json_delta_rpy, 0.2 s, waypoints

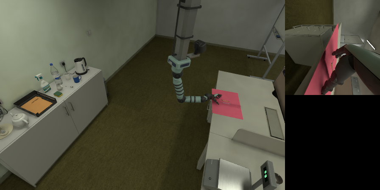R 565 -215 13, 59 -55 -59, 73 68 9, 96, tips 13 -13 123, 26 105 125, 5 106 125, -16 106 122, -40 102 103. Base. Camera -945 -1143 1386, 32 69 -65, 91 -42 0

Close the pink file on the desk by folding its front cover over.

{"arm": {"position": {"x": -12.1, "y": 16.5, "z": -5.1}, "rotation": {"roll": 0.2, "pitch": 0.5, "yaw": -1.8}, "thumb": {"thumb_x": 6.4, "thumb_y": 0.9, "thumb_z": 1.0}, "index": {"index_x": 0.0, "index_y": 0.3, "index_z": -0.1}}}
